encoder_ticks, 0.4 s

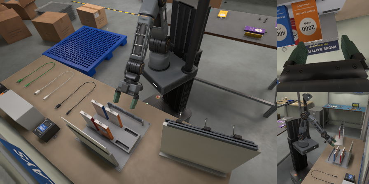R joints -31 8 132 -3 -11 5, 461 241 185, 66 41 -63, -50 87 4, 86. Torso joints 521. Base. Camera 596 670 786, -29 -57 -77, -84 53 -7
1697,2138,3555,2017,1920,2106,86,521,0,0,2048

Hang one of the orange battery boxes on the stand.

1751,2164,3555,2041,1851,2045,86,521,0,0,2048
